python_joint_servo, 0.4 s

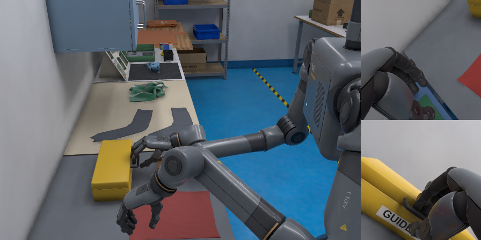R joints 5 12 -20 86 -20 -11 33, 657 -148 823, 62 15 -77, 75 18 63, 17, tips 17 30 124, 25 63 124, 6 64 124, -14 64 121. L joints 8 32 -20 118 14 -80 34, 549 224 886, -1 -1 -100, -100 -2 1, 32, tips 17 -23 124, 26 -71 125, 6 -71 124, -15 -71 121. Torso joints 667. Base. Camera 351 889 1495, 13 -89 -43, -99 -14 -1
right.servo_j([0.080, 0.203, -0.343, 1.496, -0.347, -0.200, 0.582])
right.gripper.move(0.017)
right.move_thumb(0.017, 0.030, 0.124)
right.move_index(0.025, 0.063, 0.124)
right.move_middle(0.006, 0.064, 0.124)
right.move_ring(-0.014, 0.064, 0.121)
left.servo_j([0.139, 0.550, -0.350, 2.061, 0.251, -1.392, 0.595])
left.gripper.move(0.032)
left.move_thumb(0.017, -0.023, 0.124)
left.move_index(0.026, -0.071, 0.125)
left.move_middle(0.006, -0.071, 0.124)
left.move_ring(-0.015, -0.071, 0.121)
torso.move(0.667)
base.move(0.000, 0.000, 0.000)

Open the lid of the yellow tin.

right.servo_j([0.087, 0.204, -0.343, 1.491, -0.345, -0.203, 0.582])
right.gripper.move(0.015)
right.move_thumb(0.017, 0.032, 0.124)
right.move_index(0.025, 0.061, 0.124)
right.move_middle(0.006, 0.062, 0.124)
right.move_ring(-0.014, 0.062, 0.121)
left.move_index(0.025, -0.071, 0.125)
